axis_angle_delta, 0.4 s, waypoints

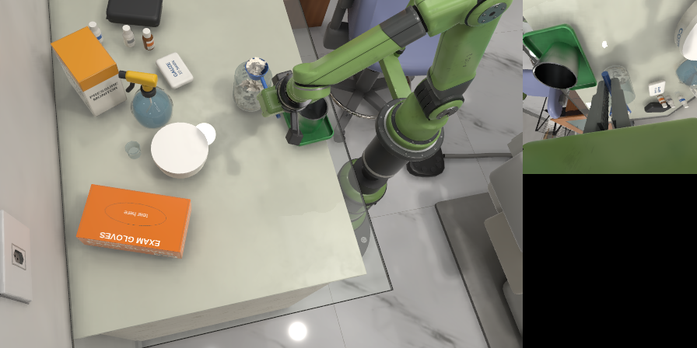R 351 -53 112, 6 -35 -93, 99 17 0, 7. Camera 575 398 927, -19 -35 -92, -97 22 11

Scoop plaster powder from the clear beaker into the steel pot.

position: -3.8 4.4 1.7; rotation: 0.00 -0.01 -1.00 9.5; gripper: 0.0
